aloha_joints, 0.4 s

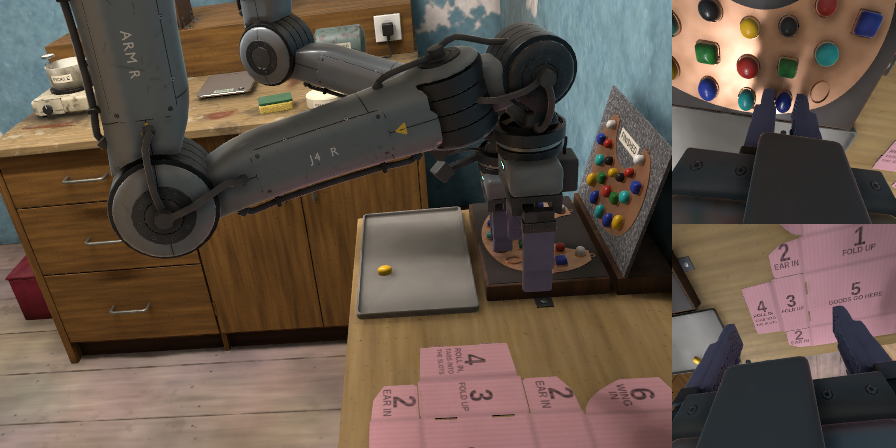R joints -10 4 -15 115 5 -104 10, 358 -173 201, 0 0 -100, 0 -100 0, 94. L joints -4 2 -23 86 1 -81 22, 366 106 53, 0 0 -100, 0 -100 0, 20. Torso joints 727. Base. Camera 247 -813 609, -13 87 -48, 99 7 -13
[-0.078, 0.027, -0.400, 1.495, 0.014, -1.413, 0.385, 0.21, -0.172, 0.069, -0.258, 2.003, 0.090, -1.821, 0.180, 1.00, 0.727, 0.000, 0.000, 0.000]

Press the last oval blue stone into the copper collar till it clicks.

[-0.083, 0.029, -0.400, 1.521, 0.015, -1.434, 0.384, 0.21, -0.172, 0.069, -0.258, 2.003, 0.090, -1.821, 0.180, 1.00, 0.727, 0.000, 0.000, 0.000]
